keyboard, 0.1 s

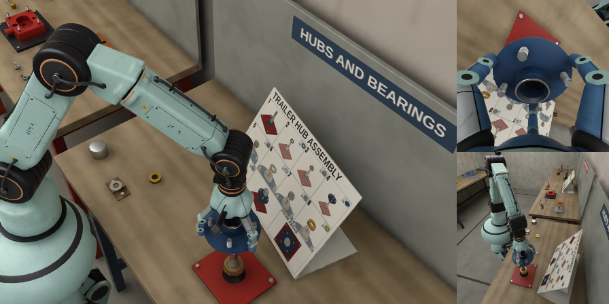R 1 1034 694, 0 100 0, -64 0 77, 123, tips 0 -71 147, 60 34 147, -60 35 147. Base. Camera 1242, -1 75 67, 100 1 0

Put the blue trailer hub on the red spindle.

> d1 f2 s4 x15
